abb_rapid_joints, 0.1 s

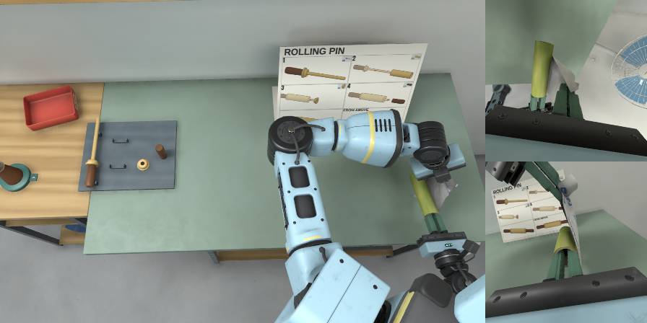R joints 66 19 -98 105 -33 -48 -89, 444 112 108, 71 68 -19, 69 -72 1, 8. L joints 89 51 -79 108 85 -58 -79, 502 151 193, 26 -50 -83, 65 -54 53, 2. Torso joints 491. Base. Camera -76 362 1097, 29 23 -93, 63 -78 0
T_ROB_R: MoveAbsJ [66.4,18.7,-97.9,104.9,-32.8,-47.6,-89.0], vmax, fine, tool0;
T_ROB_R: g_MoveTo 8.1;
T_ROB_L: MoveAbsJ [88.9,51.2,-78.8,108.3,85.4,-58.3,-78.7], vmax, fine, tool0;
T_ROB_L: g_MoveTo 1.6;
Set_torso [490.7];
Set_base [0.0,0.0,0.0];

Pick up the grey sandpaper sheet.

T_ROB_R: MoveAbsJ [67.6,22.2,-96.9,104.2,-33.2,-43.4,-87.1], vmax, fine, tool0;
T_ROB_R: g_MoveTo 22.0;
T_ROB_L: MoveAbsJ [86.2,55.9,-80.3,111.2,85.2,-53.5,-80.8], vmax, fine, tool0;
T_ROB_L: g_MoveTo 7.1;
Set_base [0.0,0.1,0.0];
